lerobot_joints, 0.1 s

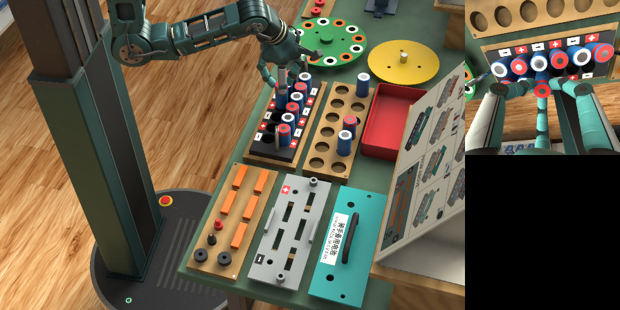R joints -15 -12 118 20 -71 150, 347 109 105, -1 0 -100, -72 -70 0, 26, tips 0 -22 152, 18 11 152, -18 10 152. Torso joints 803. Base. Camera 563 -1014 1114, -21 64 -74, 97 22 -8
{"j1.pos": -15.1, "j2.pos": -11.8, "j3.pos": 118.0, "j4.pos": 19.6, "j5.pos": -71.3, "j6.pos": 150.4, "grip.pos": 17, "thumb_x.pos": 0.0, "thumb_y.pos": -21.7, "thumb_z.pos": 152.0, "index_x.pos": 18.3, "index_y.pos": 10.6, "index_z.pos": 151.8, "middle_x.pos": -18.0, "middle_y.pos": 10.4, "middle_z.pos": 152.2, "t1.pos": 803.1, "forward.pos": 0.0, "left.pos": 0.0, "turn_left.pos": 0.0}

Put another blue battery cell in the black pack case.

{"j1.pos": -15.1, "j2.pos": -11.9, "j3.pos": 116.8, "j4.pos": 19.7, "j5.pos": -70.0, "j6.pos": 149.9, "grip.pos": 7, "thumb_x.pos": 0.0, "thumb_y.pos": -5.6, "thumb_z.pos": 144.5, "index_x.pos": -0.8, "index_y.pos": -0.9, "index_z.pos": 140.5, "middle_x.pos": 1.8, "middle_y.pos": -1.5, "middle_z.pos": 141.3, "t1.pos": 803.2, "forward.pos": 0.0, "left.pos": 0.0, "turn_left.pos": 0.0}
